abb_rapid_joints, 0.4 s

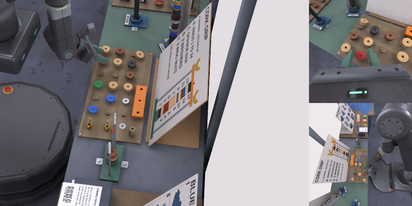R joints 23 58 119 119 44 3, 432 26 43, 57 42 -70, 59 -80 1, 42. Torso joints 485. Base. Camera 753 -1185 1402, -6 61 -79, 98 18 7
MoveAbsJ [22.5,58.2,118.9,119.0,43.8,2.8], vmax, fine, tool0;
g_MoveTo 41.8;
Set_torso [485.5];
Set_base [0.0,0.0,0.0];

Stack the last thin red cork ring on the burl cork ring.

MoveAbsJ [22.9,62.1,118.1,121.2,45.4,-0.8], vmax, fine, tool0;
Set_base [0.2,0.1,0.0];
